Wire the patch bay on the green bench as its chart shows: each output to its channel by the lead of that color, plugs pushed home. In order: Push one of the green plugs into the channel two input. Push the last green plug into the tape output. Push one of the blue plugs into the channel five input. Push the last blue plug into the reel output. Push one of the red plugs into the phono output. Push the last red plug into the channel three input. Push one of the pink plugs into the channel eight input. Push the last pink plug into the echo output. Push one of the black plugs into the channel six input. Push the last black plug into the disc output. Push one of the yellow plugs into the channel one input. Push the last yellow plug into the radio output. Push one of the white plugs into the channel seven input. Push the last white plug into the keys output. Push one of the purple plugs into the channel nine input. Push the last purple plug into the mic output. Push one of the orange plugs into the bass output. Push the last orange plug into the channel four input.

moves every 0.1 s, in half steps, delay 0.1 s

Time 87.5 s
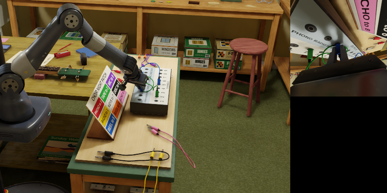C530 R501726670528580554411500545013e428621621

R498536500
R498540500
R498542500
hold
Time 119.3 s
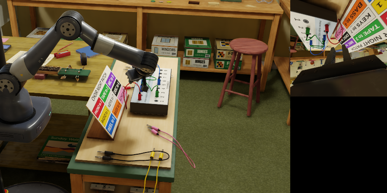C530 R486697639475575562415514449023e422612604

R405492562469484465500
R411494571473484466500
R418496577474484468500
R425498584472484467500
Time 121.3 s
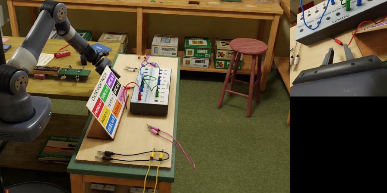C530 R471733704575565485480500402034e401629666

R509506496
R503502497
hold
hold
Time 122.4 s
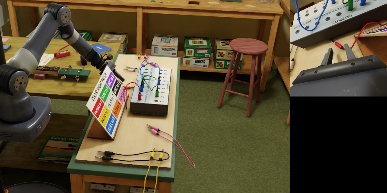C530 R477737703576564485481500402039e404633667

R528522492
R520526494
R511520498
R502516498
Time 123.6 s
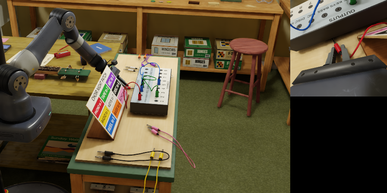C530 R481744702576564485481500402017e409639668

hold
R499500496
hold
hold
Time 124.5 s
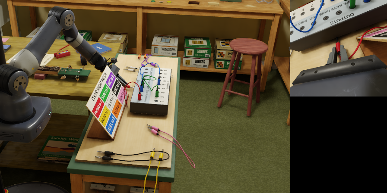C530 R481737702575564485480500402013e407634666

R502388498502506500500
R503376497503510503500
R505372495505516503500
R506374493507520506500
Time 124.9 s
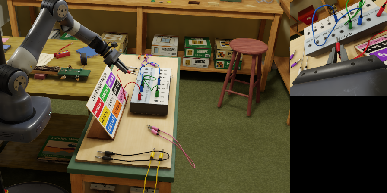C530 R482712702572567481473502404013e402621657

R508372490512526509500
R514376484516534514500
R521390478519542516500
R526406475524548520500
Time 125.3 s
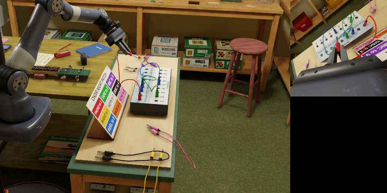C530 R484689700562574474454508412013e400615651

R531430468528552520500
R537456463530550521500
R544486458535548520500
R546506455537546520500
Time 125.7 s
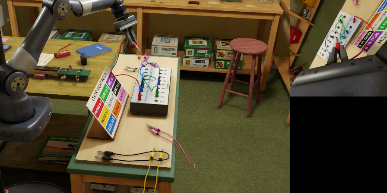C530 R492676692536590475420515442013e411619647

R549526451537544518500
R554540450539544519500
R553550452543542517500
R551556452546540514500
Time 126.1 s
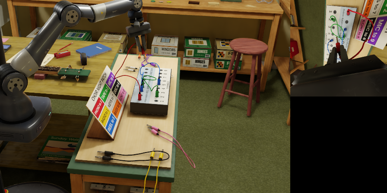C530 R504685682516599495404514476013e423624639

R547552453547538512500
R544550456549536510500
R541548460550534507500
R539548463550532505500
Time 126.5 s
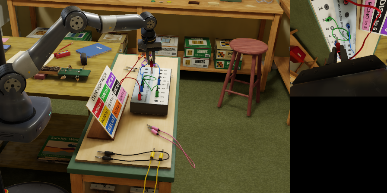C530 R513695674511597522401510504013e429625630

R531552470547528502500
R524558474541522501500
R514552484525514497500
R504542493513508499500
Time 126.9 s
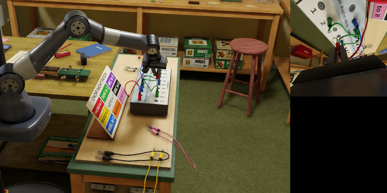C530 R521708668517585551404503527013e434627619

R498526498
R498510498
hold
hold
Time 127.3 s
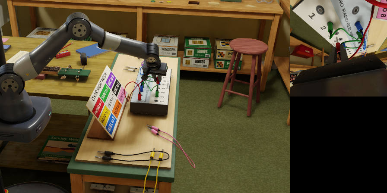C530 R521712667517584552404502528013e435629619

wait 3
R497504497
R497510497
R498514500502500502500
R498512500
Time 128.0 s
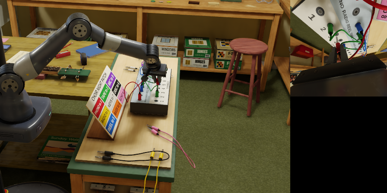C530 R521714668517584552404502528013e436630619

R498510498
R498506498
R498506500
R496506499
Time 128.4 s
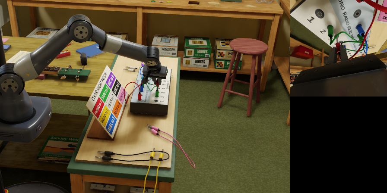C530 R521717667516584552404501528013e437631619

R496506499
R498506498
R498504498
hold
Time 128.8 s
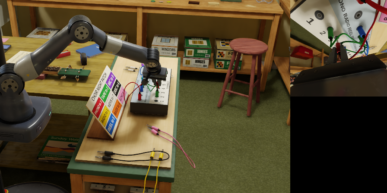C530 R521719668516584553404501528013e438632619

hold
hold
R498506500
R498514500
R498520498
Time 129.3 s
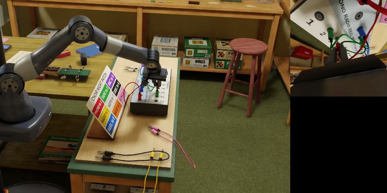C530 R521720668516584553404501528013e438632619

R497524497
R498528498
R498528498
R498536498
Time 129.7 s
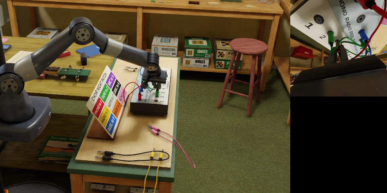C530 R521724668516583553404501528013e439634619

R497532497
R497530497
R497532497
hold
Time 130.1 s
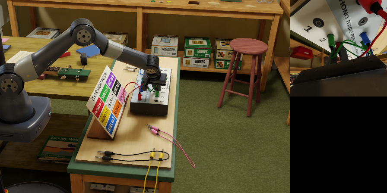C530 R521725668517582554404501528013e440635619

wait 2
R497522497
R497514497
R497506497
R497498497
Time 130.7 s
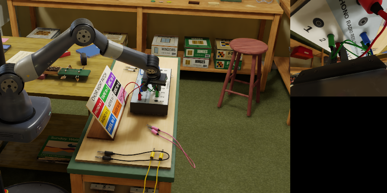C530 R521725668517583554404501528013e440635619

R497496497
hold
R497494497
hold
hold
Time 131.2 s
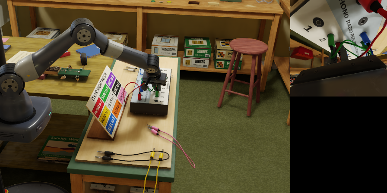C530 R521725668517583553404501528013e439635619

R497496495500500500511
R497498495
R498500498
R498500500
hold
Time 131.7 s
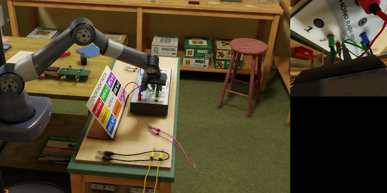C530 R521725667516583553404501528024e439635619

hold
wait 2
R496486491
R493470484
R490446471
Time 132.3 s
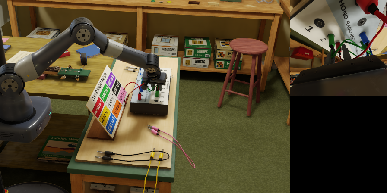C530 R521722666517583553404501528024e438633618

R484426460498500500500
R476404452496498499500
R463396451490494498500
R440406455475486495500
